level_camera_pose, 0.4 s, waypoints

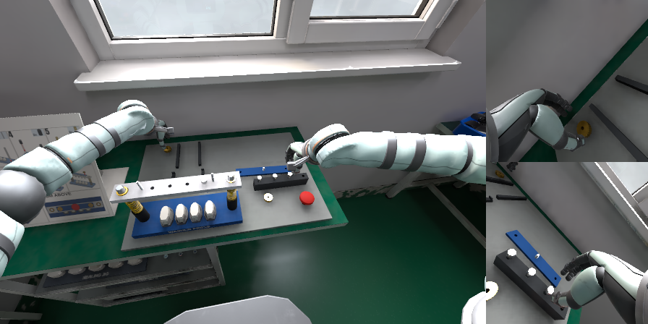R 161 443 369, 0 100 0, -14 0 99, 32, tips 13 17 105, 20 62 106, 5 61 105. L -278 488 518, 0 100 0, 13 0 -99, 44, tips 13 -11 105, 20 -67 105, 5 -67 105. Base. Head -9 41. Camera 549, 2 76 65, 100 -2 0
R540611342500600500486500599032t500500500i500500500m500500500 L430622379500600500513500401044t500500500i500500500m500500500 B500500500 E500500

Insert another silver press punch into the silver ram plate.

R540612342500600500487500599019t500508500i500494500m500495500 L431622379500600500513500401043
